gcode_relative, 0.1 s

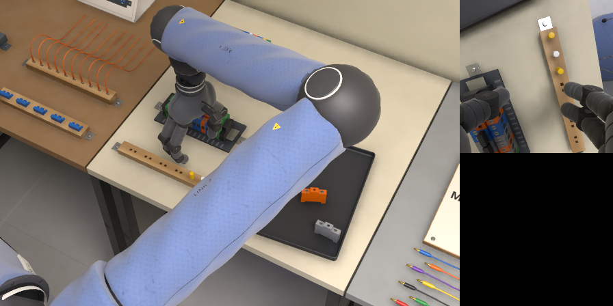R 634 75 905, -3 -2 -100, -100 6 3, 71, tips 0 -48 175, 15 46 177, -15 45 176. Base. Camera 27 -706 2181, 40 44 -80, 72 -69 -2

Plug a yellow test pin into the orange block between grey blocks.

G91 G1 X-10.8 Y-5.2 Z-5.9 A0.0 B0.2 C-2.0 S70.2
